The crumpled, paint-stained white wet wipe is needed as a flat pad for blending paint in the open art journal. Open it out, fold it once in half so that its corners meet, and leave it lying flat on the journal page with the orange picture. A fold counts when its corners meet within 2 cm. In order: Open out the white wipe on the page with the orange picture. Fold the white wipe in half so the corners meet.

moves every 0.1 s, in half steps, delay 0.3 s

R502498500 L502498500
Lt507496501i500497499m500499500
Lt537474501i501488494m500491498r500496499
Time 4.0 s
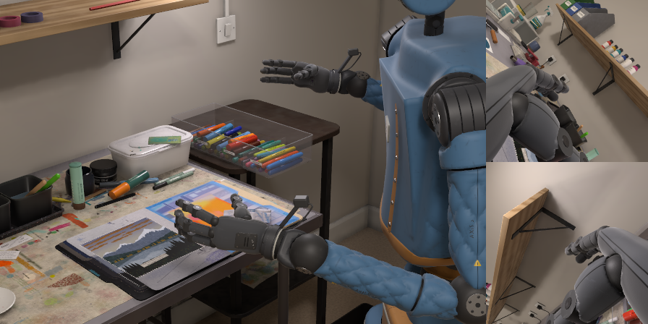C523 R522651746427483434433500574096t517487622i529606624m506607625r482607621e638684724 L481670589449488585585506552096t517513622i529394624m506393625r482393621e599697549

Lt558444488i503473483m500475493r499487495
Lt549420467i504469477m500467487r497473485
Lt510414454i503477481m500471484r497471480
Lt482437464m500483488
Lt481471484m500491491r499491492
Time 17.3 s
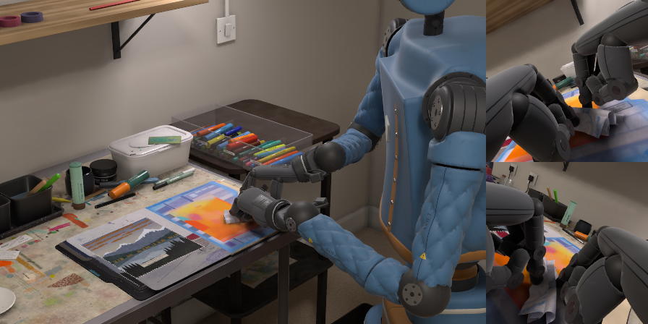C523 R500709664452587486414457526000t523544581i523547624m506544575r487540567e576691736 L499709652473577558567558455000t524456581i524453624m506456575r487460566e579698556

L500500500
R500500500
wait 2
R500500502500496500500e492494512 L504500494500498500500
R500500504500492500500 L506502488500496500500
R498500506500488500500 L508500486500494500500i500502499
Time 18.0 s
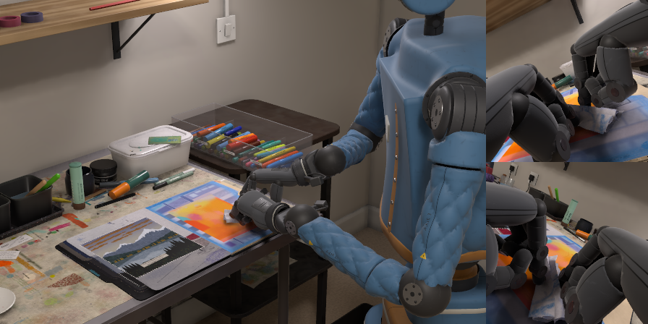C523 R500710663452587486414457526000t523544581i524547624m506544575r487540567e577692735 L499711652473576558567558455000t524456581i524452624m506456575r487460566e579698556

R496500508500486500500i500499500 L512500484500492500500
R492502508500484500500 L516500482500490500500
R488502508502482500500 L518500478498488500500i500503499
R486500508502480500500 L522500478498486500500
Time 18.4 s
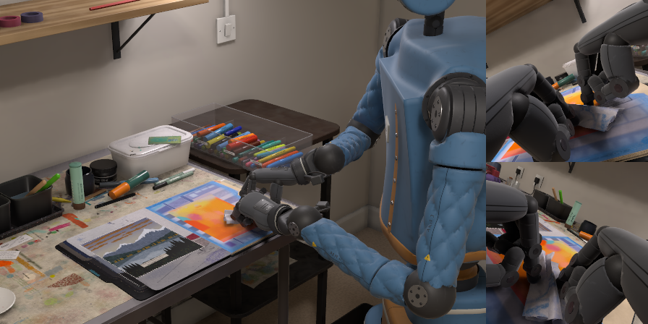C523 R500710664453587483412457522000t523544581i523547624m506544575r487540567e576690739 L500711650471576558569559457000t524456581i524451624m506456575r487460566e582699556

R484502508500480500500i500500499 L524502480500486498500i500502499
R482502504500480500500i500501500 L526502482500488498500i500503499
R480502502502480500500i500499500 L528500484500488500500i500503499
R480502500502482500500i500503502 L528500488500488500500
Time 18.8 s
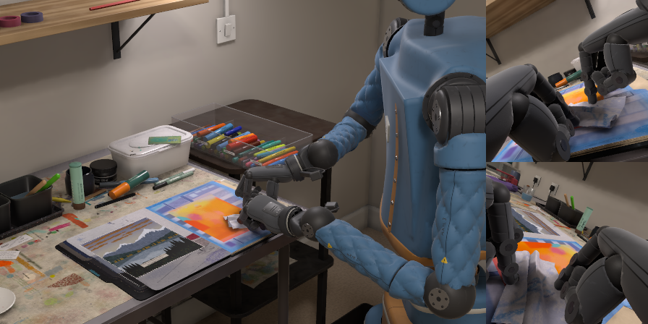C523 R498710665456587477410457509000t523544581i523545623m506544575r487540567e574685746 L503711646466577555572559463000t524456581i524452624m506456575r487460566e593700558

R482502498500484500500i500501501 L526500490500490500500i500503499
R484502496500486500500i500503501 L522500492500490500500i500504498
R488502496500488500500 L518500494498492500500
R494502498
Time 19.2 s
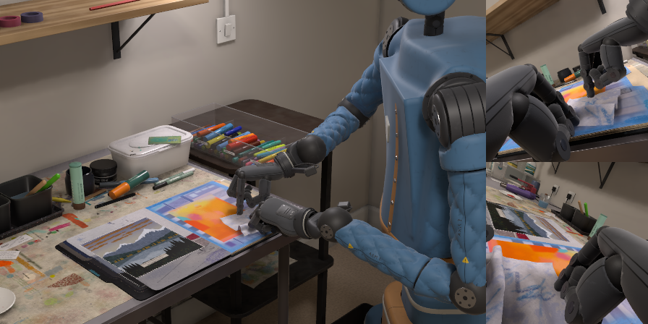C523 R494710665459587471410456498000t523544581i523544622m506544575r487540567e571680751 L508711643462577552575558469000t524456581i524452624m506456575r487460566e605700562

Ri500504501 Li500501500
Li500500501
Ri500504502 Li500502499
Ri501507503 Li500504498
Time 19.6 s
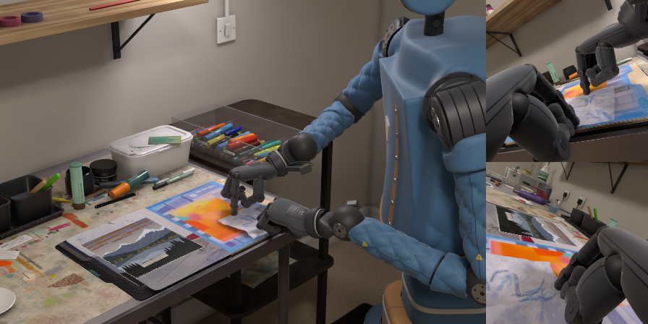C523 R491710664462586467411456489000t523544581i523545623m506544575r487540567e568677752 L512711641459577549577558473000t524456581i523453623m506456575r487460566e612699566

Ri500501501
R500500498 Li500502499
Ri500498499
Ri500498499 L502498500
